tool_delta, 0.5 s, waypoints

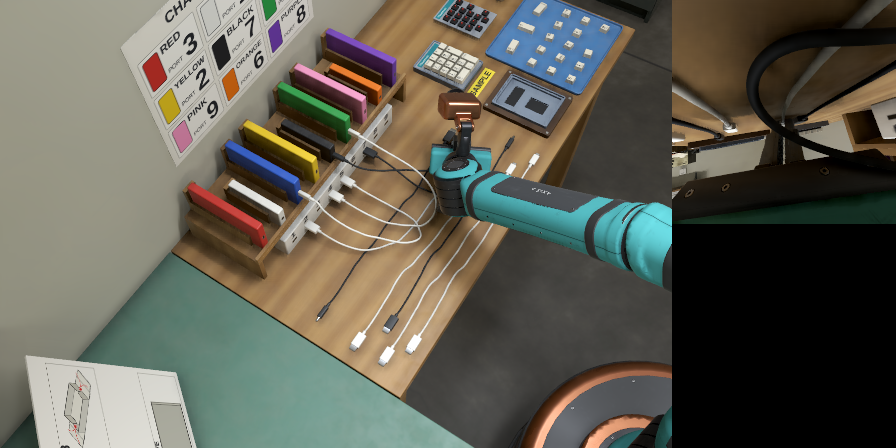R 173 1183 835, 11 56 82, -99 -1 14, 5. Camera 1199, -6 87 49, 100 6 0

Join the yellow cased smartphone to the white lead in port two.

R501489501500500500497
